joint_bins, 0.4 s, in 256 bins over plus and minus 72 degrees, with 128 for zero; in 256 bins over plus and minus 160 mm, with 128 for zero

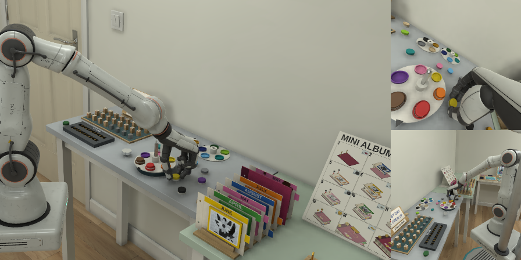R joints -2 -2 126 25 29 -56, 559 88 829, 0 -1 -100, 91 42 -1, 22, tips 21 43 177, 34 85 179, 9 87 178, -14 57 94, -31 55 84. Torso joints 341. Base. Camera 333 -1245 1595, 19 90 -40, 98 -17 8

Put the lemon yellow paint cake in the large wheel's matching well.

122 124 120 116 142 132 10 129 131 127 128 126 127 128 127 127 128 128 122 129 129 124 128 128 128 128
